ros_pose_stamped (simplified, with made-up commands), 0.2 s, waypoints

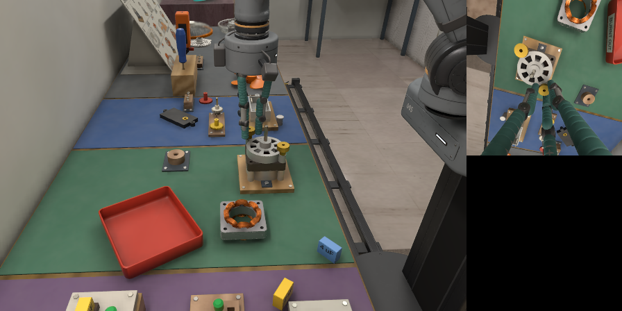R 508 -12 101, 0 0 -100, 51 86 0, 24. Base. Camera 569 663 489, -3 -83 -56, -100 4 -1
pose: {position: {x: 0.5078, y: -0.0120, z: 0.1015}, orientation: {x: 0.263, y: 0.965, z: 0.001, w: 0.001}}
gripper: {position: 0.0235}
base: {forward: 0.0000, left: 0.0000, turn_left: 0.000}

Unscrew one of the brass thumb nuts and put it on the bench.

pose: {position: {x: 0.5078, y: -0.0121, z: 0.1015}, orientation: {x: 0.026, y: 1.000, z: 0.001, w: 0.001}}
gripper: {position: 0.0186}
